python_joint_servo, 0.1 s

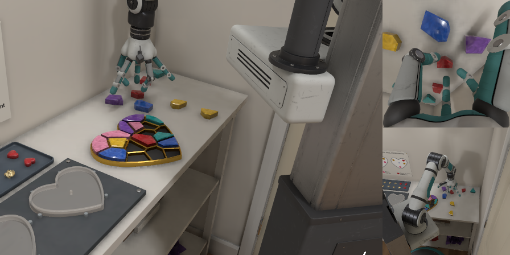R joints -34 58 86 0 35 7, 547 333 49, 1 0 -100, 88 47 1, 50, tips 0 -33 147, 113 -36 129, 20 27 146, -19 27 147, -111 -36 131. Torso joints 789. Base. Camera -563 519 535, 83 -29 -48, -26 -96 12
arm.servo_j([-0.601, 1.015, 1.510, -0.008, 0.609, 0.114])
arm.gripper.move(0.050)
arm.move_thumb(0.000, -0.033, 0.147)
arm.move_index(0.113, -0.036, 0.129)
arm.move_middle(0.020, 0.027, 0.146)
arm.move_ring(-0.019, 0.027, 0.147)
arm.move_little(-0.111, -0.036, 0.131)
torso.move(0.789)
base.move(0.000, 0.000, 0.000)

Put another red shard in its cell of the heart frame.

arm.servo_j([-0.596, 1.047, 1.479, 0.003, 0.613, 0.107])
arm.move_middle(0.020, 0.026, 0.147)
arm.move_little(-0.113, -0.037, 0.129)
